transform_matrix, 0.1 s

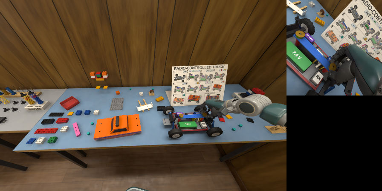R 543 -271 932, 3 2 -100, 87 48 3, 17, tips 14 30 124, 24 62 125, 6 63 125, -10 43 56, -22 42 51. Base. Camera 134 12 1393, 72 16 -67, 21 -98 0
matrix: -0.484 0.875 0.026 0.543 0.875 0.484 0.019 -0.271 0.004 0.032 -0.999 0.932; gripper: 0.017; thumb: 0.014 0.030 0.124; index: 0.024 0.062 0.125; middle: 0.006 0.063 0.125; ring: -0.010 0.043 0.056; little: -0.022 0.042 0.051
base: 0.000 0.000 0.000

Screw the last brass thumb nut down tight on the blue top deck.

matrix: -0.198 0.980 0.029 0.544 0.980 0.198 0.005 -0.270 -0.001 0.030 -1.000 0.932; gripper: 0.002; thumb: 0.017 0.048 0.119; index: 0.023 0.056 0.123; middle: 0.006 0.054 0.122
